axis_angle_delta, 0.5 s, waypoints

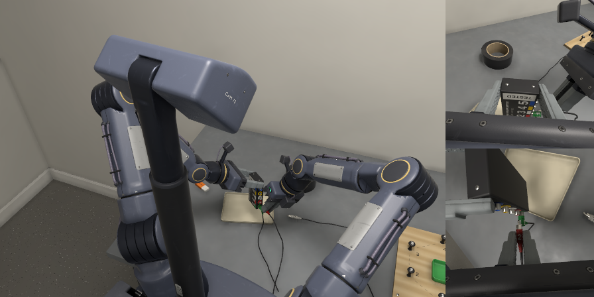R 442 78 116, -13 47 -87, 73 -54 -41, 10. L 481 146 175, 68 -51 -52, -55 -83 10, 55. Base. Camera -306 -289 1030, 64 45 -63, 54 -84 -5

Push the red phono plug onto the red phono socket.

right position: 0.3 0.6 0.1; rotation: -0.41 0.82 -0.39 0.1; gripper: 0.0
left position: 0.1 0.0 0.1; rotation: -0.33 0.94 -0.03 0.4; gripper: 4.5
base: 0.1 0.0 0.0
